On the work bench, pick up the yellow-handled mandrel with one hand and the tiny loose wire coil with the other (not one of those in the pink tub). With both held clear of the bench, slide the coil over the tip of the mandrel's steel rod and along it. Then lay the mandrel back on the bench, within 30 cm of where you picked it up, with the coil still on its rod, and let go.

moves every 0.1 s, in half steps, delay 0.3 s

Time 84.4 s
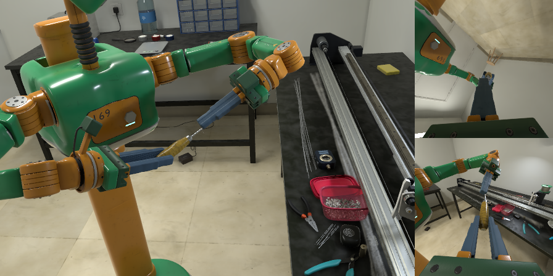C531 R469595397572532562561514422019e376583371 L485587411417539460555551434000e514571481

hold
R498498501500500500500
hold
hold
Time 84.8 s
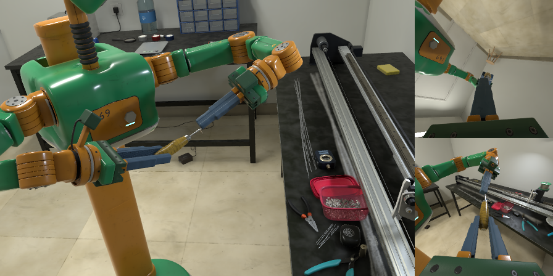C531 R468594397571535561560514421019e375581371 L484587411417538459556551434000e514571482

L499500504
L501500504
L501500502
L502502499500500500512
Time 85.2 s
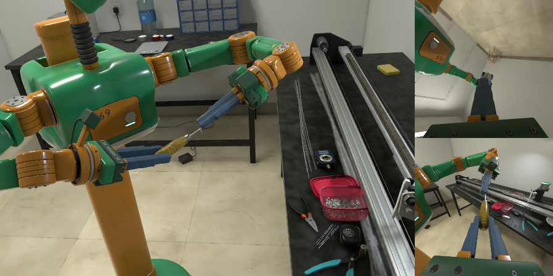C531 R468594397571535561560514421019e375581371 L484587411417538460555551434000e514571482

L503502497
L504504495
hold
L499502498
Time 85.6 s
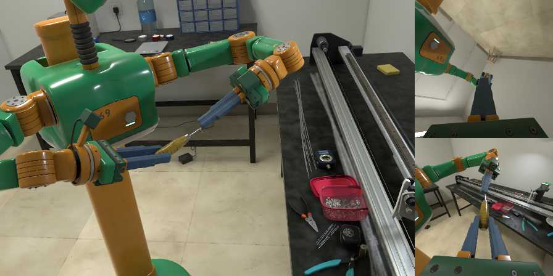C531 R468594397571535561560514421019e375581371 L485587411417538460555551434004e514571482

L498500499
hold
hold
L496502501
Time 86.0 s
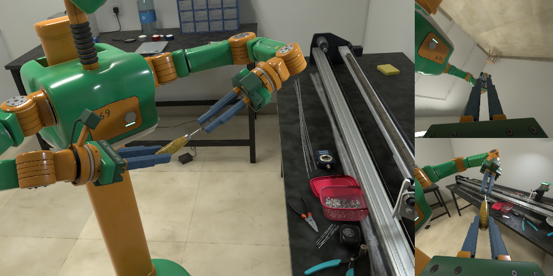C531 R468594397571535561560514421019e375581371 L486588410417538460555551434012e514571481

L494502500
L492502498
L492502498
hold
hold
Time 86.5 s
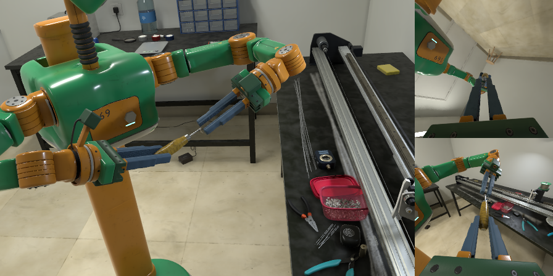C531 R468594397571535561560514421019e375581371 L486588410417538460555551434012e514571481

hold
L498500501500500500494
hold
hold
L498500501500500500497
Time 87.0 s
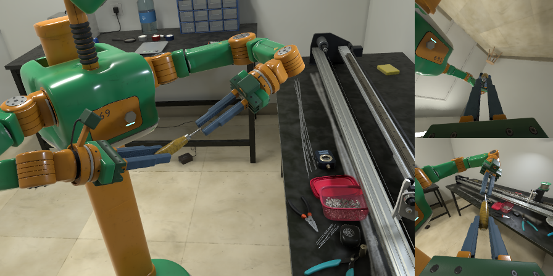C531 R468594397571535561560514421019e375581371 L485588410417538460555551434011e514571480

hold
hold
L498500501500500500508
hold
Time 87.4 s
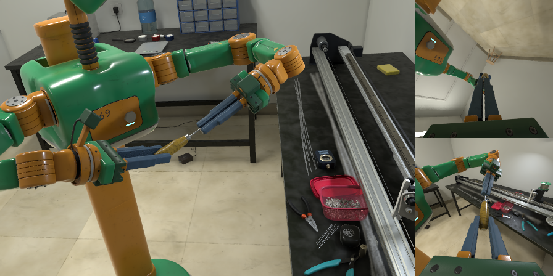C531 R468594397571535561560514421019e375581371 L485588410417538460555551434003e514571480

hold
hold
hold
L499498502
L501498504
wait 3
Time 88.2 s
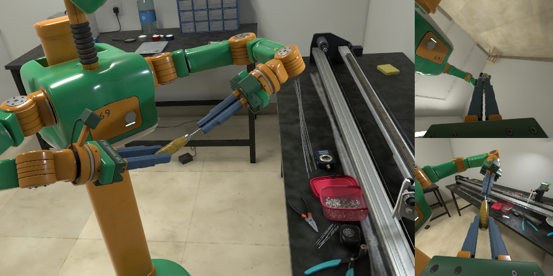C531 R468594397571535561560514421019e375581371 L485588410417538460555551434004e514571480

L498500501
L496500499
L494500498
L492502498
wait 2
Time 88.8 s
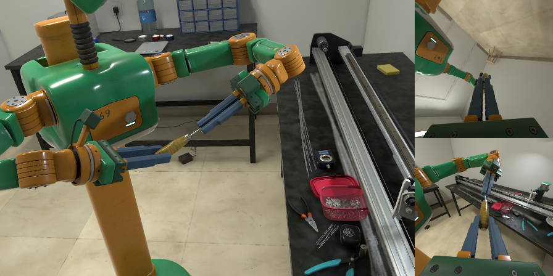C531 R468594397571535561560514421019e375581371 L485588410417538460555551434004e514571480

L494500498
hold
R501500504
hold
L496500501501498496500
L497500503502496494500
L499498504502494492500
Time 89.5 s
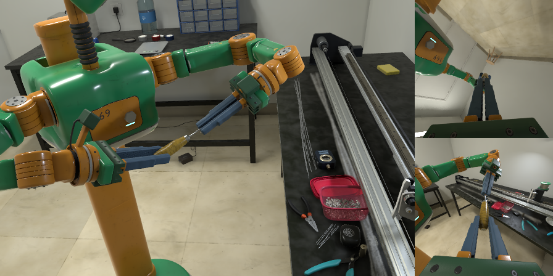C531 R467594397571535561560514421019e375581371 L485588409417538460555551434004e514571480

L499498502505494491500
L498500501505494491500
R498500501500500500500 L496500501502496494500
L496500501501498498500
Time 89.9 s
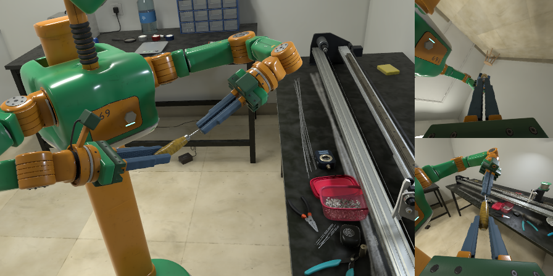C531 R468594397571535561560514421019e375581371 L485588410419542458559550436004e514570482

L496502501
L494502498
hold
L492500498
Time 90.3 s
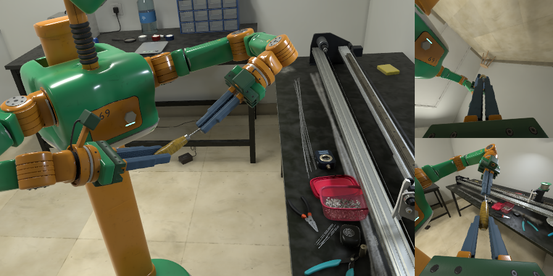C531 R468594397571535561560514421019e375581371 L485588410423547457563548440004e514569483

hold
hold
L494500498500500500500
L496500499
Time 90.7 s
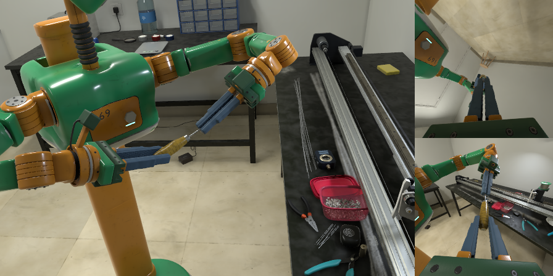C531 R467594397571535561560514421019e375581371 L485588409423547457563549440004e514569483

L498500501
L501500504
L501500504501502498500
L499500502503504497500
L498498501506506493500
L498498501509506492500
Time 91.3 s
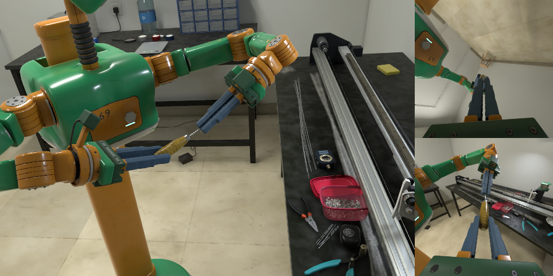C531 R468594397571535561560514421019e375581371 L485588410423547457563549440004e514569483

L496500499
hold
L494502500500500500490
L494502500500500500504
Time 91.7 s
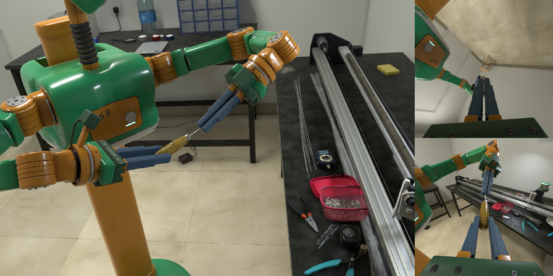C531 R468594397572535561560514421019e375581371 L485588410423552462563549439003e513567480

hold
R500500500500500500500 L498500501
hold
hold
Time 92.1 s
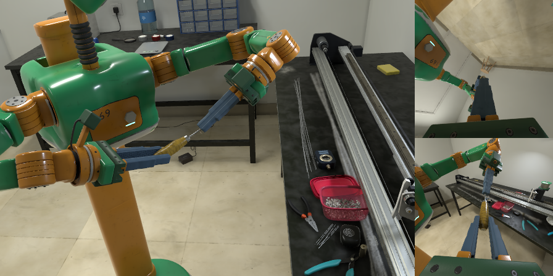C531 R467594397571535561560514422019e375581371 L485588410423552463563549440002e513567479

hold
hold
R498500501 L499500504
L501498504
L503500505494498507500
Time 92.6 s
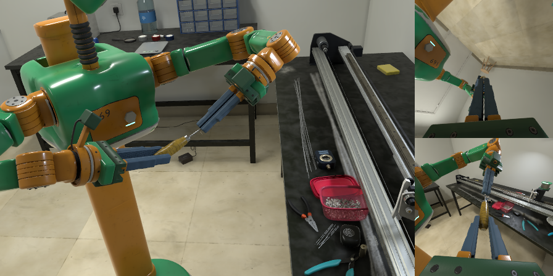C531 R468594397571536561561514422019e375581371 L485588410423552463563549440002e513567479

L501500504488494513510
L501502504484492520500
L499502504483492524500
L498502501484494520500
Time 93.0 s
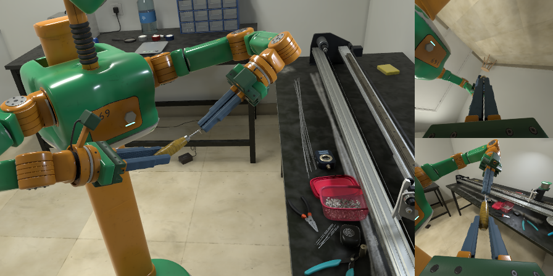C531 R467594397571535561560514422019e375581371 L486588410422548460562549439002e514568480

L496500501488496513500
L496500501494498507500
L498500501
hold
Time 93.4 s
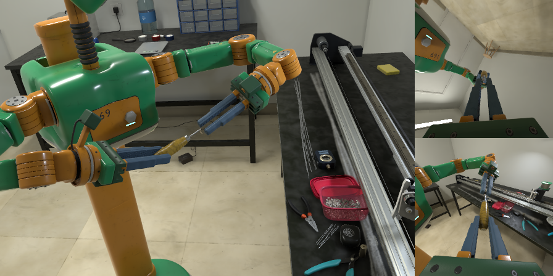C531 R468594397571536561560514422019e375581371 L486588410418529450557551436012e514575487

hold
L494500500
L492502498
L492502498
L492500498
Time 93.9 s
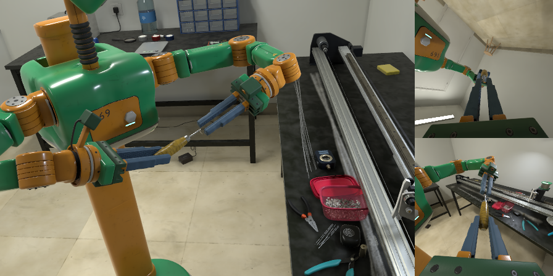C531 R468594397571536561560514422019e375581371 L486588410418528450557551435012e514575487

hold
hold
L498500501
hold
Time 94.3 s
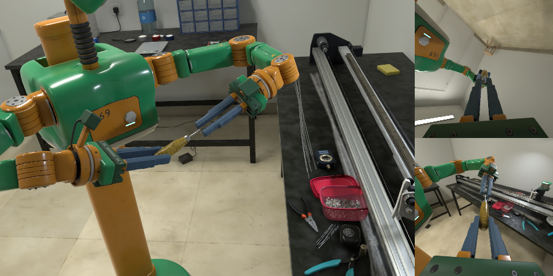C531 R468594397571536561560514422019e375581371 L485589410418528450557551435012e514575487

L498500501500500500488
hold
hold
hold
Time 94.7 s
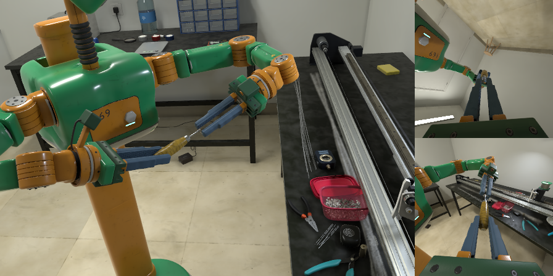C531 R468594397571536561560514422019e375581371 L485589410418528450557551435012e514575487

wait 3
L498500501501498498500
L496500501501496496500
L494500500
L494500498
L494502498
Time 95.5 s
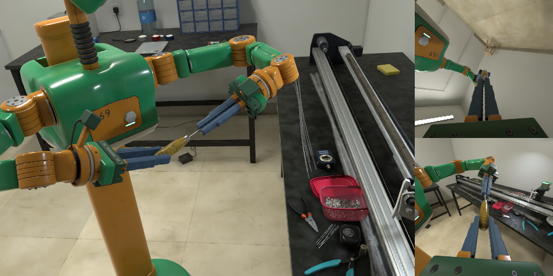C531 R468594397571536561560514422019e375581371 L485589410419529450558551436003e514575487

hold
L496500501
hold
hold
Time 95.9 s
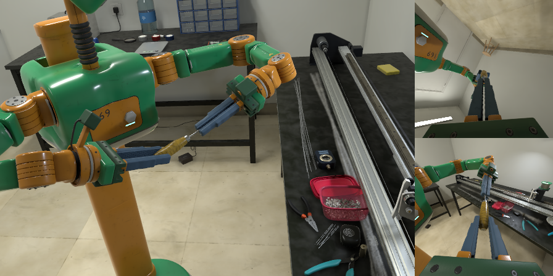C531 R468594397571536561560514422019e375581371 L484589409419530449559550437003e514575488

L496500499
L492500498
L491502495
L489502495500502500500
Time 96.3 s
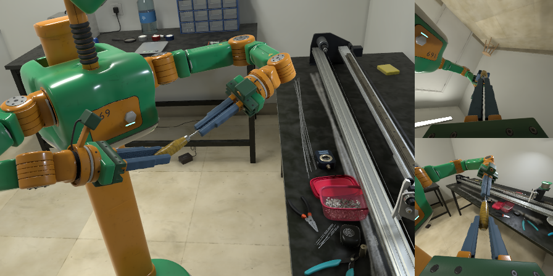C531 R467594397571536561561514422019e375581371 L484589409419530449559550437003e514575488

L487502494
L487502494
L485502494
L489502495
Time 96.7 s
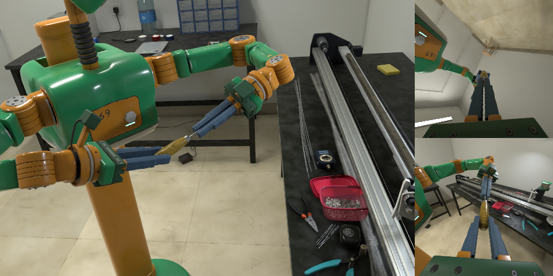C531 R467594397571536561560514422019e375581371 L482589408419530449558550436003e514575486

hold
hold
hold
L498500501500500500539
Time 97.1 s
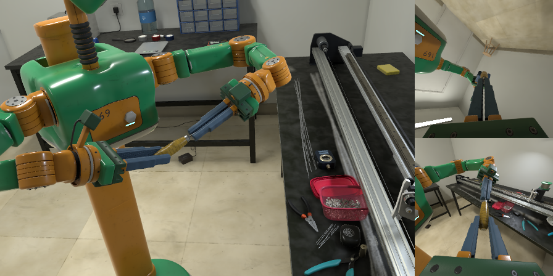C531 R468594397571536561560514422019e375581371 L480590406419530450558550436003e514575486

hold
hold
hold
hold
hold
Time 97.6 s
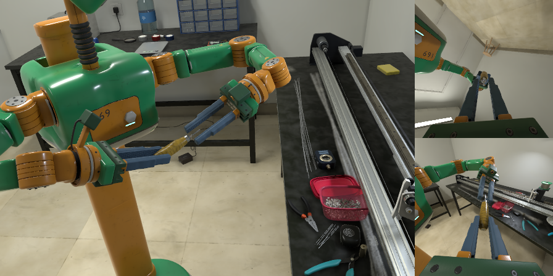C531 R468594397571536561560514422019e375581371 L480590406419530450558551436033e514575486

L505498506
L515496513
L526492524
L542488533
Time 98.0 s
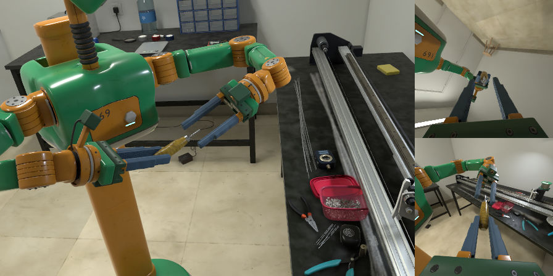C531 R468594397571536561560514422019e375581371 L480590406419530450558551436042e514575486

R502502507498502499500 L544488534502502492500
R511506514496502501500 L530494525504508480500
R523514521493502504500 L516500517506512473500
R539524532488504505500 L509504513507512469500
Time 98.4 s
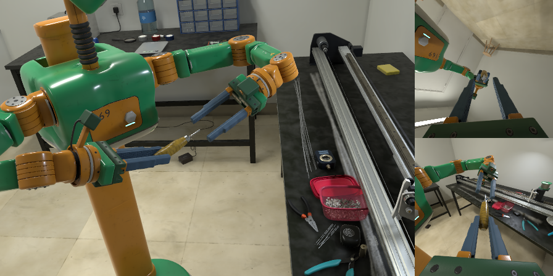C531 R467594397571535561560514422019e375581371 L486588411419530449558550436042e514575488

R548528541484506504500 L507504512508514465500
R552530544482506503500 L509504513506514464500
R552530544482506505500 L509502511506514466500
R548526541484508504500 L509502511508512467500
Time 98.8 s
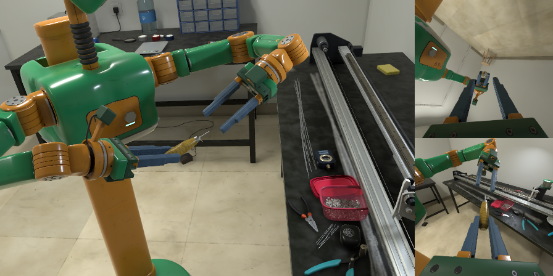C531 R473597402571541558559511420019e380580370 L492588415423546456562542434042e514571485

R537520532487506502500 L509502511508512465500
R523514521491504502500 L509502511506514464500
R511506512496502501500e521482506 L509502511506514466500
R501502504 L509502511508514467500
